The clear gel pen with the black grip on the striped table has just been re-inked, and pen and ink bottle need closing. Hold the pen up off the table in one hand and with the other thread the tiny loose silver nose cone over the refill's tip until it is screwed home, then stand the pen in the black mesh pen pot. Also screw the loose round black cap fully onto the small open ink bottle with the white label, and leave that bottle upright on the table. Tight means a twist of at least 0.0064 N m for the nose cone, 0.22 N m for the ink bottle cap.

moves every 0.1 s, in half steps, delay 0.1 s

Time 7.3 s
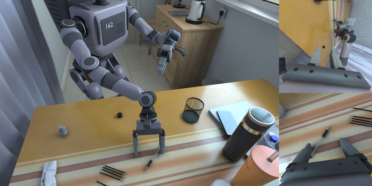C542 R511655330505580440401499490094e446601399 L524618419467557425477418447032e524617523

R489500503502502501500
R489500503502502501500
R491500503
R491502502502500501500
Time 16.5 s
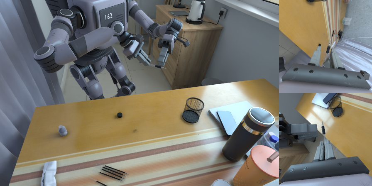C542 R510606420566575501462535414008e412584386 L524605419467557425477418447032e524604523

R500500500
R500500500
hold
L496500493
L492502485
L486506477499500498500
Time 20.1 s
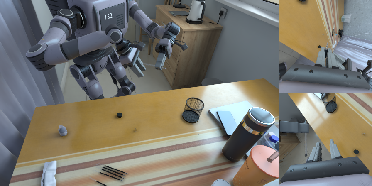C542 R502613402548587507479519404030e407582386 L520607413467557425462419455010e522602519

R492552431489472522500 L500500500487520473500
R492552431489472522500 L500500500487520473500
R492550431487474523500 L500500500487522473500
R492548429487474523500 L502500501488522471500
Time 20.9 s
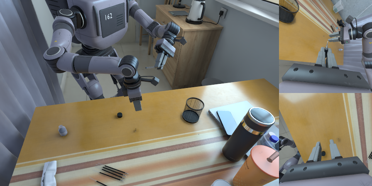C542 R499636371512599505517503402030e424585389 L520607413467557425421439488010e524601520

R494558450492482514500 L500500500488520471500
R497552461492486512500 L500500500490520472500
R498540472495490509500 L500498500489522474500
R497526482496494505500 L500500500487522473500
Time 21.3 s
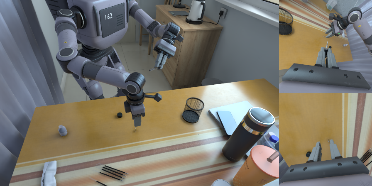C542 R498648361501600501529501404030e433587392 L520607413467557425410458507010e524600521

R498514491 L500500500487520473500
L500500500488520471500e498504499
L500500500488522471500
R500500500 L500500500489520474500
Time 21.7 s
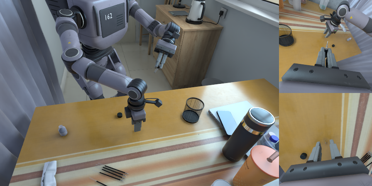C542 R498650359500600500531500405030e434588392 L520607413467557425406479526010e525600521

L500500500491518476500
L500500500491516481500
L500500500493510488500
L500500500496506493500
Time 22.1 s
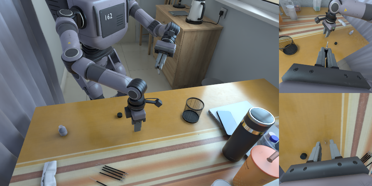C542 R498650359500600500531500405030e434588392 L520607413467557425408497539010e525600521

hold
hold
hold
R500506500
R498512499
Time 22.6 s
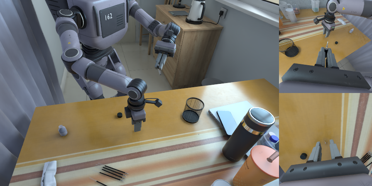C542 R498650359500600500531500405030e434588392 L520607413467557425409500540010e525600521

R498520499
R498522499
R500518500
R500510500
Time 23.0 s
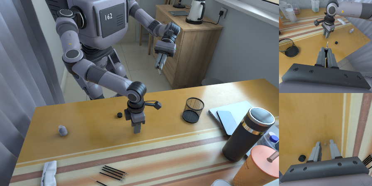C542 R497655359500600500531500405030e434590393 L520607413467557425409500540010e525600521

hold
hold
R500500500
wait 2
R500504500
R500508500
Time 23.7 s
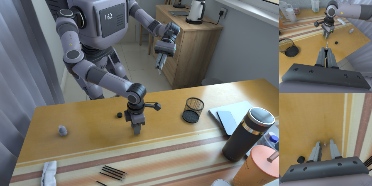C542 R497655359500600500531500405030e434590393 L520607413467557425409500540010e525600521

R500508500
R500508500
R502508501
R500500500
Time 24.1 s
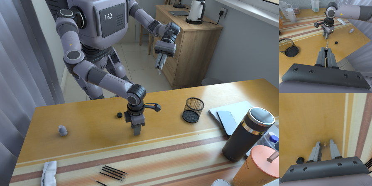C542 R497657359500600500531500405030e435591393 L520607413467557425409500540010e525600521

hold
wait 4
R502500501
hold
R504498501
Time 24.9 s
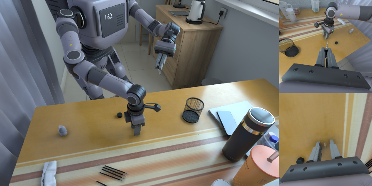C542 R497657359500600500531500405030e435591393 L520607413467557425409500540010e525600521

R502498501500500500470
hold
hold
hold
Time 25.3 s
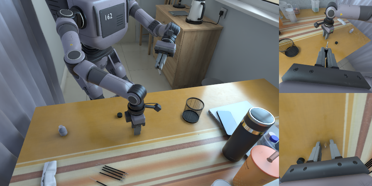C542 R497657359500600500531500405008e435591393 L520607413467557425409500540010e525600521

hold
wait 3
R501494502
R501486504
R505470512501498498500
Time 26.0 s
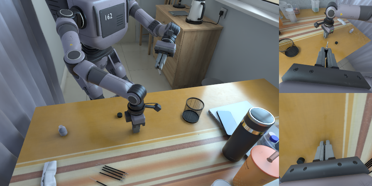C542 R498656359500600500531500405007e434590393 L520607413467557425409500540010e525600521

R510456522502496499500
R515440534506490495500
R521432542507484492500
R523430547510480488500
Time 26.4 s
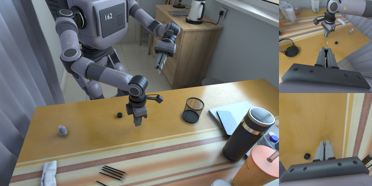C542 R500645365503600502536501407007e431586391 L520607413467557425409500540010e525600521

R524428551515474486500
R522430551517472484500
R523430549515472484500
R522430551515470484500
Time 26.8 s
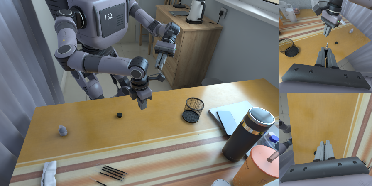C542 R505629376513598514554505416007e430582390 L520607413467557425409500540010e525600521

R522428553515470484500
R522428551515472484500
R522430551515470484500
R522430551515470484500
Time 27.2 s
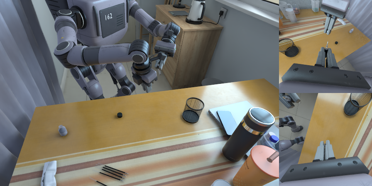C542 R510613388520594529572506431007e432579390 L520607413467557425409500540010e525600521

R522428551515472484500
R521430548515472484500
R520436550515472486500
R520456546512478487500
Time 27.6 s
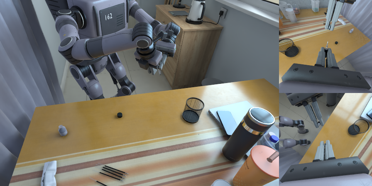C542 R515597399523586545586503450007e438575392 L520607413467557425409500540010e525600521

R517478541509484490500
R513500531506490495500
R509516524503496497500
R507520517
